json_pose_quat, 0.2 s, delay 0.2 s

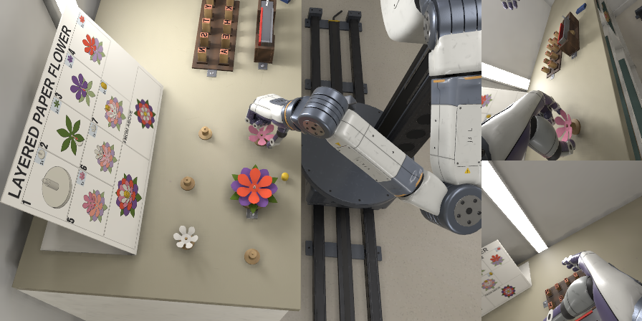R 458 -1 260, 37 70 -61, 77 -59 -22, 96, tips 15 -12 123, 21 106 124, 4 106 125, -13 107 122, -28 104 102. L 399 327 38, 26 14 -96, -54 84 -2, 34, tips 15 -13 124, 15 -81 125, 6 -44 74, -10 -40 66, -21 -39 60. Camera 446 832 856, 0 -46 -89, -100 -7 4
{"right": {"position": [0.458, -0.001, 0.260], "rotation": [0.280, -0.825, -0.353, -0.341], "gripper": 0.096, "thumb": [0.015, -0.012, 0.123], "index": [0.021, 0.106, 0.124], "middle": [0.004, 0.106, 0.125], "ring": [-0.013, 0.107, 0.122], "little": [-0.028, 0.104, 0.102]}, "left": {"position": [0.399, 0.327, 0.038], "rotation": [0.144, -0.281, 0.948, 0.033], "gripper": 0.034, "thumb": [0.015, -0.013, 0.124], "index": [0.015, -0.081, 0.125], "middle": [0.006, -0.044, 0.074], "ring": [-0.010, -0.040, 0.066], "little": [-0.021, -0.039, 0.060]}}

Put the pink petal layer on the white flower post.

{"left": {"position": [0.399, 0.327, 0.039], "gripper": 0.031, "thumb": [0.015, -0.015, 0.124], "index": [0.015, -0.080, 0.125], "middle": [0.006, -0.044, 0.075], "ring": [-0.010, -0.041, 0.066]}}
